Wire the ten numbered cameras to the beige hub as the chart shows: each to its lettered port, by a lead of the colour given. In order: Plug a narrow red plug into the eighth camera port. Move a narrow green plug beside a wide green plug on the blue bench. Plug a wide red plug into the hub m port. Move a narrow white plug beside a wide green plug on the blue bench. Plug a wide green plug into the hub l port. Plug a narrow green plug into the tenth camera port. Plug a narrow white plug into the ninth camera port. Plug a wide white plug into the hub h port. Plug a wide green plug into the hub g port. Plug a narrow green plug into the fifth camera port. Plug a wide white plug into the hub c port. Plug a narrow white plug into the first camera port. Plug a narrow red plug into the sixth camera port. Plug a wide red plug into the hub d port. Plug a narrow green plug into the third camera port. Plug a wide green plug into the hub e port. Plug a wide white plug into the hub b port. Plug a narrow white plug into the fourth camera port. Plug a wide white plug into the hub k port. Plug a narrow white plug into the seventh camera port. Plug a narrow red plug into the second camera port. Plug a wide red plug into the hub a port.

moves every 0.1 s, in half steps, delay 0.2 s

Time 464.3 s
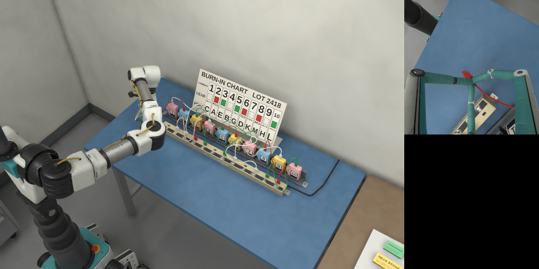C549 R415861584479596483547525585000t500497665i507503667m493503667e440790505

R531474495535478489500
R531476495534478492500
R531478497534478492500e538498433
R534480498535478491500
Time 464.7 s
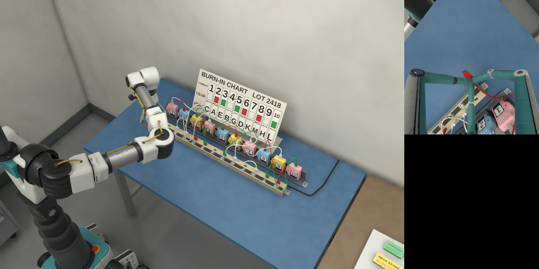C549 R422857585486599502535503593000t500497665i507503667m493503667e448790493

R536484497535478489500
R537488499535480489500
R538492501535480491500
R537496505535478491500
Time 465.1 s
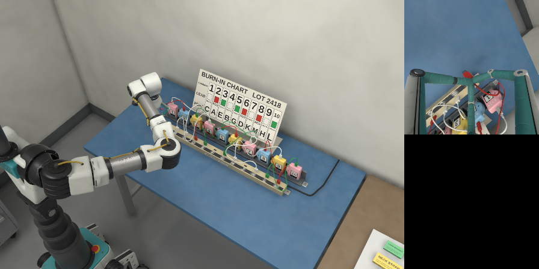C549 R430854586491597524521478595000t500497665i507503667m493503667e454790481

R538502507535478489500
R535508511535478489500
R533516512536478488500
R530520513537478490500
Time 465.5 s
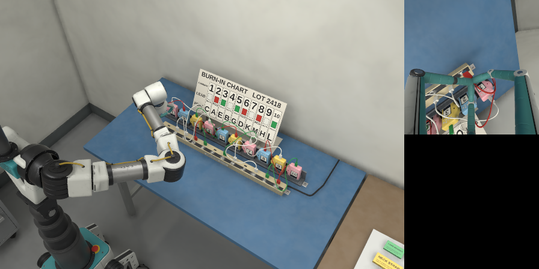C549 R436854589492591541508460591000t500497665i507503667m493503667e457794469

R524526516537478490500
R519530518533480490500
R515538515525486491500
R511540515e495520489
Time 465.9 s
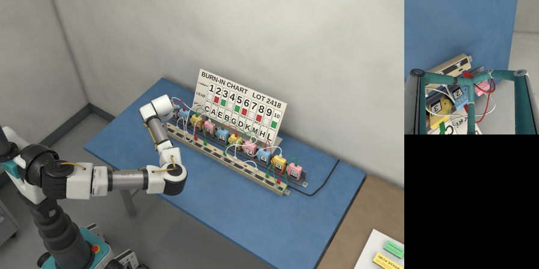C549 R441858593491581558493441581000t500497665i507503667m493503667e458800459

R507530510506498499500
hold
R498502501502500499500
hold
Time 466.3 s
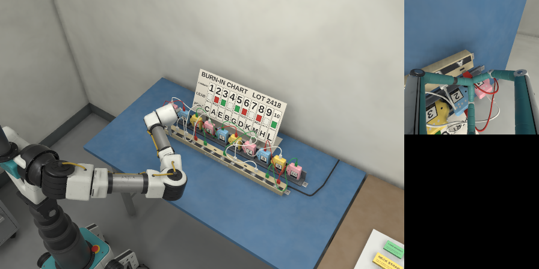C549 R443864595490577563489436576000t500497665i507503667m493503667e457803458

hold
hold
R498502501
R499508503
R499510503
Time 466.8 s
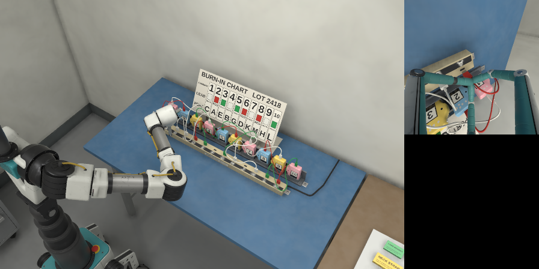C549 R443864595490577563489436576000t500497665i507503667m493503667e457803458

R499508503
R498504501
hold
R496504500498500501500
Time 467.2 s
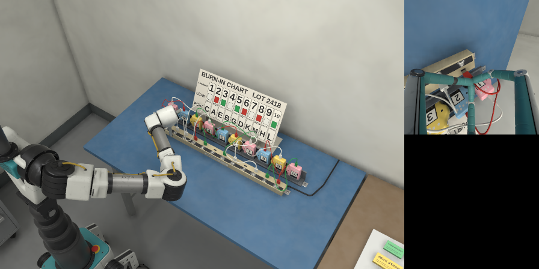C549 R443865596490577563489436576000t500498664i507503667m493503667e457803459

hold
hold
hold
R495498498
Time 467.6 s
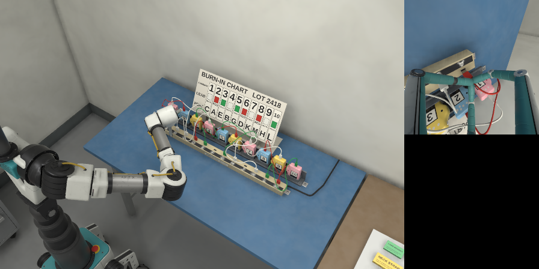C549 R443865596490577563489436576000t500498664i507503667m493503667e457803459

R495494498
R493494494501500497500
R492494492505500496500
hold
R497498497
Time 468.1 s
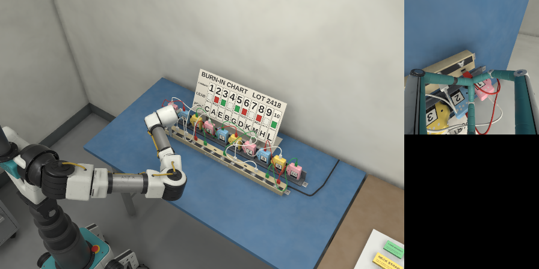C549 R443865595491577563489436576000t500498665i507503667m493503667e457804458

R497502499
R496506500
R497506499
R497506499
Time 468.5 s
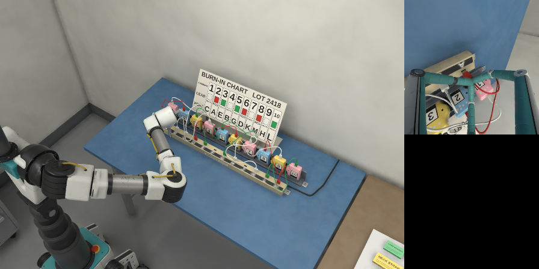C549 R443865595491576564488435575000t500498664i507503667m493503667e457804457

hold
hold
hold
R497508499
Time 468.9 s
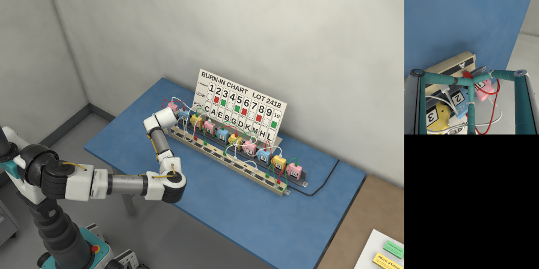C549 R443865595491576564488435575000t500498664i507503667m493503667e457804457

R497514499
R497518499
R497522499
R499524498
R498526496
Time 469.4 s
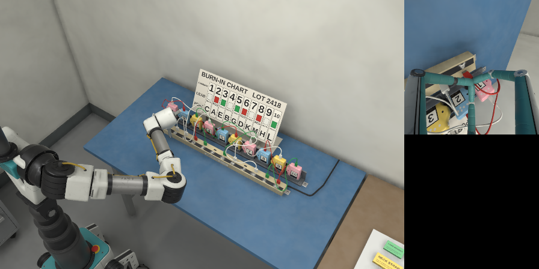C549 R443866595491576565488435575000t500498664i507504667m493504667e456805457

hold
R498520496
hold
hold
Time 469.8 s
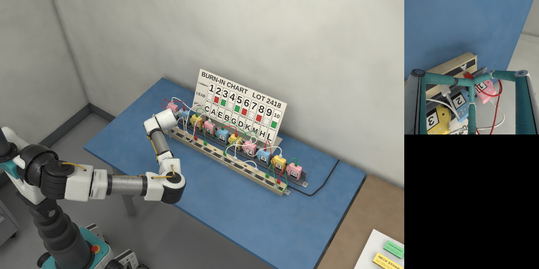C549 R443868595492576565488435575000t500499663i507505667m493505667e456806457

hold
R497518497
R496520495
R496522495
hold
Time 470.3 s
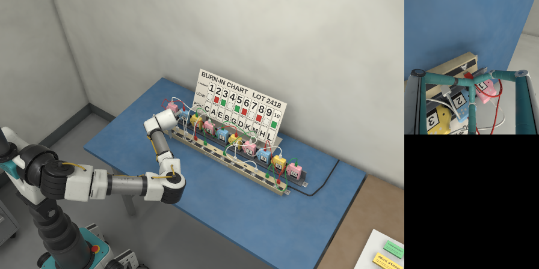C549 R443868595492576565488435575000t500499663i507505667m493506667e456806457

hold
hold
R497504499
R496498500t500499501i493495496m507495496
R496496500t500492503i500499499m500499499
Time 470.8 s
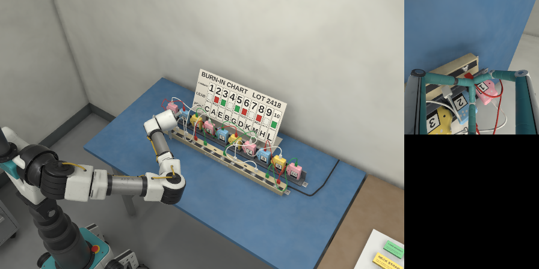C549 R443869595492576565488435575000t500499663i507505667m493505667e456806457

R497496497t500488504i505502500m495502500
R497496497t500488504i506504501m494503501
R498496495t500489504i505503501m495503501
R498492490t500490503i502501500
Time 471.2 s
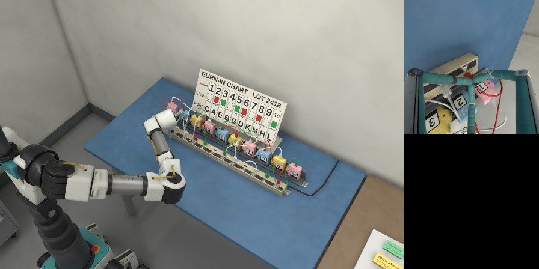C549 R443868595491576564488435575010t500491665i511506667m489506667e456806457

R500478480t500495502
R502454464t500501500m501500500
R501440452498500501500t500503499m501500500
R490444448488510503500t500503499
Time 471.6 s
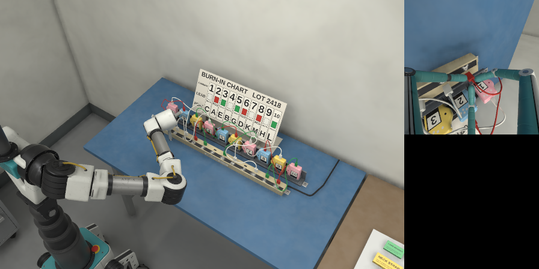C549 R443866592492576564488435575019t500482668i513507667m487507668e457804453

R476454451478520505500
R465464456470526507500e508468514
R464468457468528507500
R464470457466530508500
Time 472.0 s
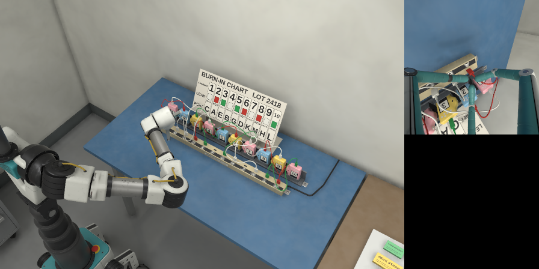C549 R441857582495582557497443582016t500486667i513507667m488507668e459799451

R463474455466530508500
R462478453466530508500
R461480451466530508500
R461482451468530507500
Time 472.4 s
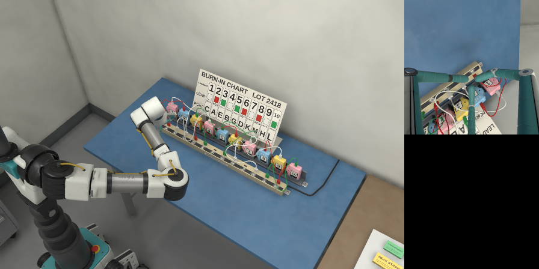C549 R436853574499591542514458590016t500486667i513507667m488507668e460794456

R461484451468530507500
R460488454466528508500
R460492454466528508500
R460494454466530508500
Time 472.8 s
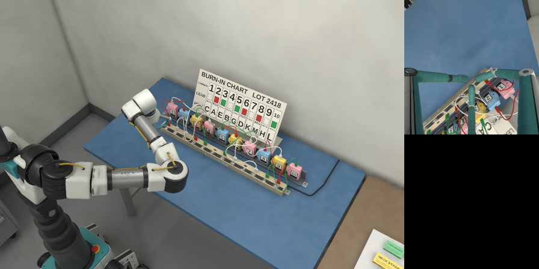C549 R429851564501597524533477592016t500486667i513507667m488507668e459791462

R461498451466530508500e497484528
R461500451469530509500
R465502454471528508500
R473502468478520505500
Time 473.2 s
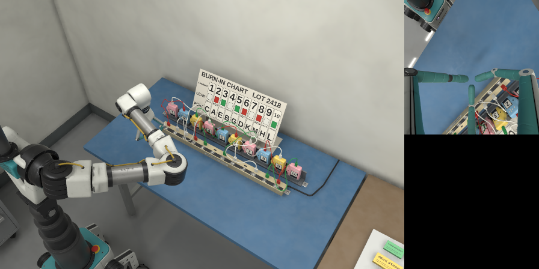C549 R422851553498600502552500586016t500486667i513507667m488507668e459789468

hold
hold
hold
hold
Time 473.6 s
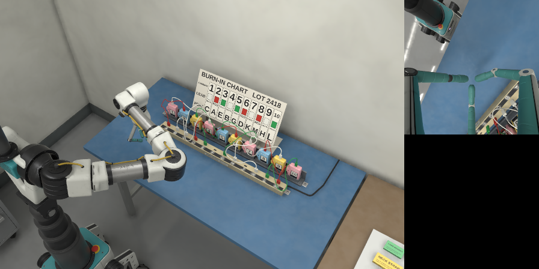C549 R418851549495600493559509580016t500486667i513507667m488507668e458789470

hold
hold
hold
hold
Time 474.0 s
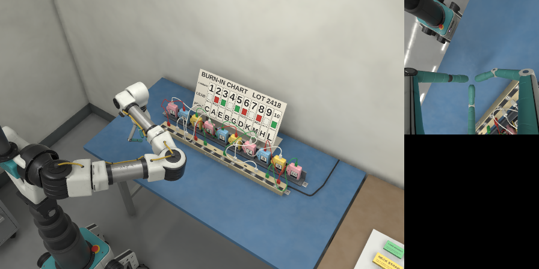C549 R418851549495600493559509580016t500486667i513507667m488507668e458789470

hold
hold
hold
hold
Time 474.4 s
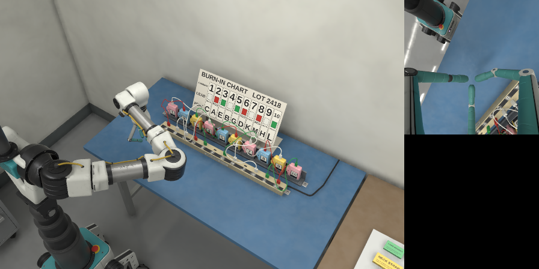C549 R418851549495600493559509580016t500486667i513507667m488507668e458789470

done
